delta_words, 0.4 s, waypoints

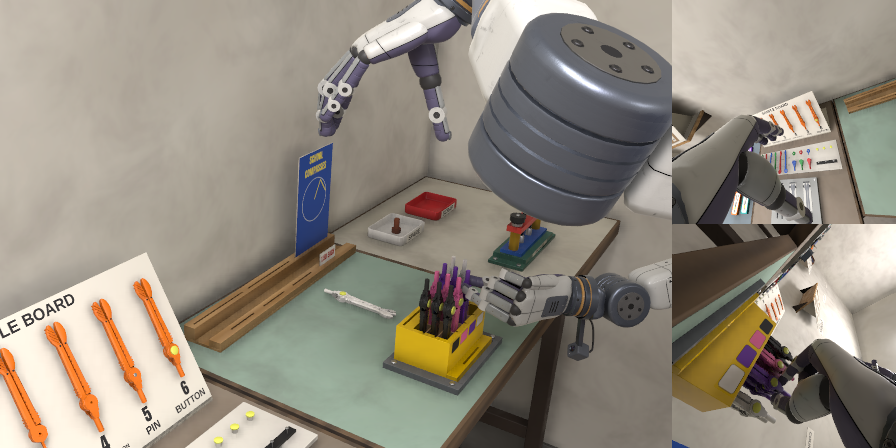R 224 520 1008, -86 -14 49, -50 1 -87, 4, tips 15 33 124, 15 61 126, 7 45 63, -10 42 57, -21 41 52. L 61 211 769, 0 100 0, 98 0 -18, 96, tips 15 12 123, 21 -106 124, 4 -106 125, -13 -107 122, -28 -104 102. Base. Camera 643, 1 39 92, 100 -4 0

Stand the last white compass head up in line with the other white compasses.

R right 9 up 2 near 4 tipaway 0 open 1t500499500i500501499m500498509r500499504l500499504 L right 0 B500500500
